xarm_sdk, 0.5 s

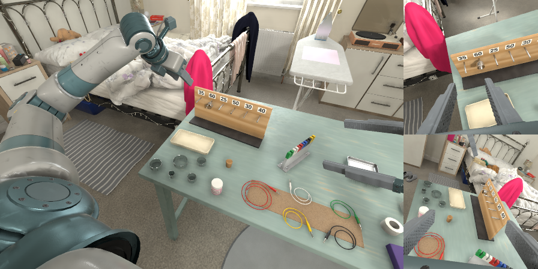R 572 -18 317, 18 90 -39, 95 -6 29, 128. L 597 501 319, 67 8 -73, 6 -100 -6, 52. Camera 108 65 640, 60 43 -67, 59 -81 1
right.set_servo_cartesian([571.5, -18.1, 317.5, 143.2, -60.7, 119.3])
right.set_gripper_position(850)
left.set_servo_cartesian([596.9, 500.7, 319.1, -175.2, -42.6, -0.1])
left.set_gripper_position(343)

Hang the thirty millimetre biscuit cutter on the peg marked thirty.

right.set_servo_cartesian([571.9, -18.1, 317.2, 143.3, -60.9, 119.3])
left.set_servo_cartesian([687.1, 483.4, 226.5, -179.2, -26.5, 6.7])
